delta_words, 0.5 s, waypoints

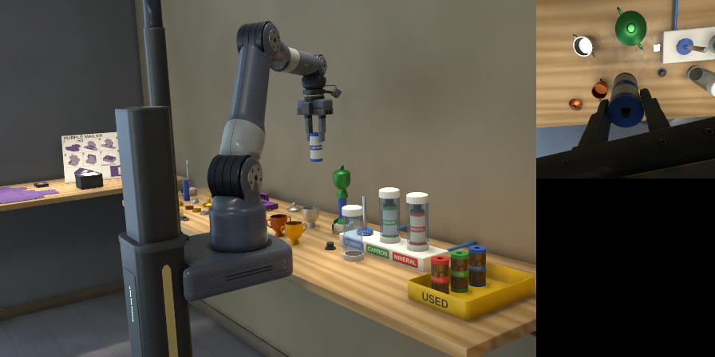R 143 176 1812, 0 100 1, 70 1 -71, 39. Base. Camera 503, -1 16 99, 100 5 0

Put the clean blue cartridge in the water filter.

R right 92 up 17 near 100 cw 6 close 4 B500500500
